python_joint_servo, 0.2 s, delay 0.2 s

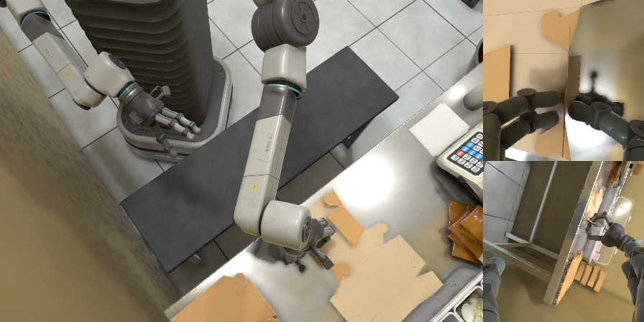R joints 14 7 -48 87 -142 24 135, 449 212 60, 49 78 -39, -6 48 88, 126, tips 0 -75 146, 12 74 147, -12 74 147. L joints 50 31 -43 48 28 -82 144, 641 551 15, 1 37 -93, 71 -66 -26, 7, tips 0 13 129, 12 -11 130, -12 -11 130. Torso joints 324. Camera 750 392 869, -32 -4 -95, -13 99 1
right.servo_j([0.250, 0.130, -0.840, 1.517, -2.472, 0.422, 2.350])
right.gripper.move(0.126)
right.move_thumb(0.000, -0.075, 0.146)
right.move_index(0.012, 0.074, 0.147)
right.move_middle(-0.012, 0.074, 0.147)
left.servo_j([0.865, 0.538, -0.756, 0.838, 0.490, -1.427, 2.521])
left.gripper.move(0.007)
left.move_thumb(0.000, 0.013, 0.129)
left.move_index(0.012, -0.011, 0.130)
left.move_middle(-0.012, -0.011, 0.130)
torso.move(0.324)

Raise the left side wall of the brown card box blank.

left.servo_j([0.847, 0.567, -0.723, 0.956, 0.482, -1.515, 2.539])
left.gripper.move(0.045)
left.move_thumb(0.000, 0.033, 0.132)
left.move_index(0.012, -0.031, 0.131)
left.move_middle(-0.012, -0.031, 0.131)
